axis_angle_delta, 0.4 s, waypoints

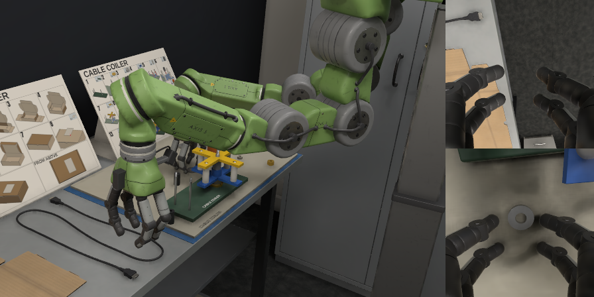R 544 -52 23, 0 0 -100, 21 98 0, 44, tips 19 -30 147, 18 30 146, -18 28 146, -18 -27 146. L 336 565 203, 1 0 -100, -96 28 -1, 35, tips 18 25 147, 18 -25 147, -18 -25 147, -18 25 147. Base. Camera -96 1259 737, 34 -85 -41, -91 -40 7

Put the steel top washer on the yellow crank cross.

right position: 0.0 0.1 3.8; rotation: 0.02 -0.91 0.41 0.1; gripper: 4.2; thumb: 0.0 0.1 0.0; index: 0.0 0.0 0.0; middle: 0.0 0.1 0.0; ring: 0.0 -0.2 0.0
left position: 0.0 0.0 0.0; gripper: 3.5; thumb: 0.0 0.0 0.0; index: 0.0 0.0 0.0; middle: 0.0 0.1 0.0; ring: 0.0 0.0 0.0
base: 0.0 0.0 0.0
